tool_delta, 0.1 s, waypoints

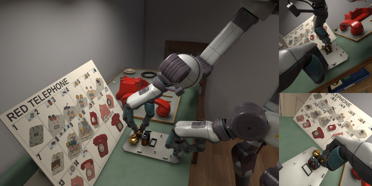R 0 451 627, -4 100 -1, -100 -4 -6, 6, tips 21 42 153, 33 66 154, 9 71 155. L 133 479 519, -25 96 10, 91 27 -31, 0, tips 30 -54 100, 25 -62 154, 8 -54 93. Base. Camera 503, 0 44 90, 100 -1 0

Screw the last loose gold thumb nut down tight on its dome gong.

R501500501499497524494t501502499i500500500m500498499 L499502507499500500500t500500501i499493501m500500500 B500500500
